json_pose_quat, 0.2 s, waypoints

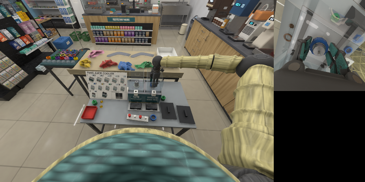R 745 -142 222, 0 0 -100, -98 -20 0, 56. Base. Head 1 50. Camera 127 1 844, 64 2 -77, 3 -100 0
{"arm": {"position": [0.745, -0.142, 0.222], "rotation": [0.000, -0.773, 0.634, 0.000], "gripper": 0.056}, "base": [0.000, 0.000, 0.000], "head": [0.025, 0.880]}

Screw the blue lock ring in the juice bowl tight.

{"arm": {"position": [0.744, -0.141, 0.221], "rotation": [-0.001, -0.638, 0.770, 0.002], "gripper": 0.046}}
